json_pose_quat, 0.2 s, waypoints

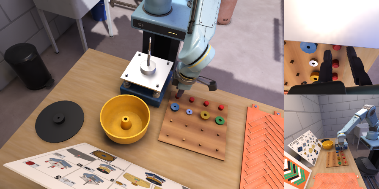R 585 268 49, 2 -5 -100, -95 -30 0, 26. Base. Camera 1016 275 605, -55 -19 -82, -37 93 3
{"arm": {"position": [0.585, 0.268, 0.049], "rotation": [0.017, 0.806, -0.591, 0.023], "gripper": 0.026}, "base": [0.000, 0.000, 0.000]}

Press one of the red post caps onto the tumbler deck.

{"arm": {"position": [0.586, 0.267, 0.038], "rotation": [0.017, 0.807, -0.590, 0.023]}}
